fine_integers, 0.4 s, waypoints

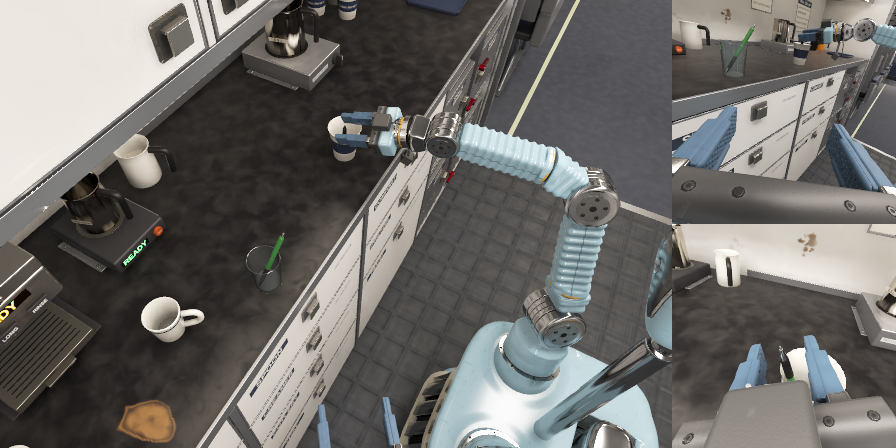R 650 -204 1041, 96 16 -22, 23 -92 32, 43. L 352 300 964, 60 -80 -7, -80 -60 -4, 94. Camera 269 496 1760, 30 -51 -80, -87 -50 -1
65031,-20384,104086,23004,5906,18937,4261,35203,30009,96383,17266,-9031,16404,9400

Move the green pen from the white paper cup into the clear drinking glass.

65029,-20369,104070,22957,5871,19022,0,35202,30021,96376,17261,-9038,16412,9400
